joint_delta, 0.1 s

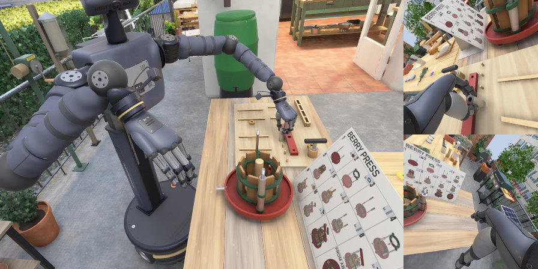R joints 74 57 -44 111 -115 97 -139, 538 -290 386, 0 0 -100, 100 0 0, 96, tips 15 -12 123, 21 106 124, 4 106 125, -13 107 122, -28 104 102. L joints 73 64 -98 80 100 -30 -22, 581 379 70, 0 0 -100, -87 50 0, 17, tips 15 -29 125, 24 -61 126, 6 -61 126, -10 -40 66, -22 -40 59. Torso joints 739. Base. Camera 842 -534 745, -51 62 -59, 81 58 -10

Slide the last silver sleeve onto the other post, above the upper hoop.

Rt500500500 L500500500500500500499483t501488497i499501499m500506498r500500498l501500498 B500500500
